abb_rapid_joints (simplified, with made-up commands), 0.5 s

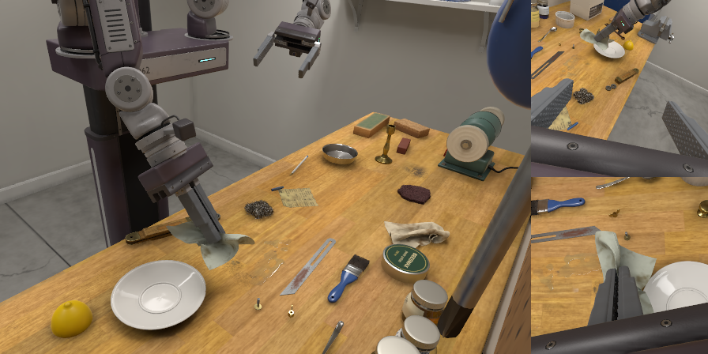R joints 20 58 97 106 19 46, 584 -292 1000, 57 13 -81, 21 -98 -1, 2. L joints 32 35 124 64 72 26, 382 123 1180, 21 -87 -44, -96 -27 8, 110. Torso joints 835. Camera 949 -641 1395, -53 69 -49, 77 63 6
T_ROB_R: MoveAbsJ [20.3,57.9,96.5,105.9,19.3,45.9], v10, fine, tool0;
T_ROB_R: g_MoveTo 2.2;
T_ROB_L: MoveAbsJ [31.8,34.9,124.1,63.9,72.2,26.2], v10, fine, tool0;
T_ROB_L: g_MoveTo 110.0;
Set_torso [835.2];

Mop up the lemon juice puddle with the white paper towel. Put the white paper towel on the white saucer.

T_ROB_R: MoveAbsJ [31.3,61.0,90.1,86.8,20.9,58.9], v200, fine, tool0;
T_ROB_R: g_MoveTo 2.7;
T_ROB_L: MoveAbsJ [31.8,34.9,124.1,63.9,72.2,26.3], v10, fine, tool0;
